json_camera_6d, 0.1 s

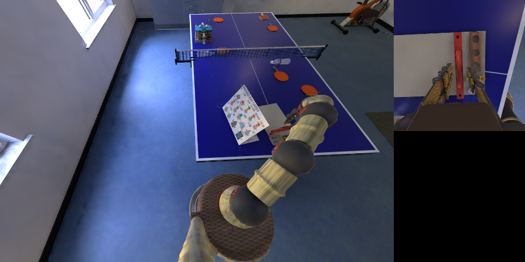R 755 -51 1072, 16 45 88, 22 85 -48, 36. Base. Head -3 60. Camera 1039, 0 -49 -87
{"arm": {"position": [0.755, -0.051, 1.072], "rotation": [0.962, -0.271, -0.037, 0.221, 0.851, -0.476], "gripper": 0.036}, "base": [0.000, 0.000, 0.000], "head": [-0.050, 1.052]}

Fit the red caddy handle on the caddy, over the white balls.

{"arm": {"position": [0.754, -0.048, 1.077], "rotation": [0.962, -0.271, -0.037, 0.221, 0.851, -0.476], "gripper": 0.036}, "base": [0.000, 0.000, 0.000], "head": [-0.050, 1.052]}
